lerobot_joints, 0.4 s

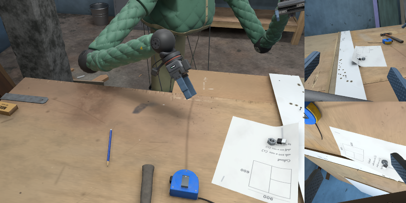R joints 14 60 5 115 56 -74 -28, 752 -569 176, 73 6 -68, -53 68 -51, 110. L joints 28 23 -14 134 -127 61 -18, 683 68 297, 63 -77 -8, -75 -58 -32, 110. Torso joints 571. Camera 1306 -1093 732, -66 43 -62, 56 83 -1
{"right_j1.pos": 14.0, "right_j2.pos": 59.7, "right_j3.pos": 5.2, "right_j4.pos": 115.1, "right_j5.pos": 55.9, "right_j6.pos": -73.9, "right_j7.pos": -28.1, "right_grip.pos": 100, "left_j1.pos": 28.1, "left_j2.pos": 23.0, "left_j3.pos": -14.4, "left_j4.pos": 134.1, "left_j5.pos": -126.9, "left_j6.pos": 60.6, "left_j7.pos": -18.4, "left_grip.pos": 100, "t1.pos": 570.9}

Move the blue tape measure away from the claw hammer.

{"right_j1.pos": 20.5, "right_j2.pos": 64.5, "right_j3.pos": -5.2, "right_j4.pos": 113.0, "right_j5.pos": 48.3, "right_j6.pos": -75.1, "right_j7.pos": -52.5, "right_grip.pos": 100, "left_j1.pos": 28.1, "left_j2.pos": 23.0, "left_j3.pos": -14.4, "left_j4.pos": 134.2, "left_j5.pos": -126.9, "left_j6.pos": 60.6, "left_j7.pos": -18.5, "left_grip.pos": 100, "t1.pos": 570.7}
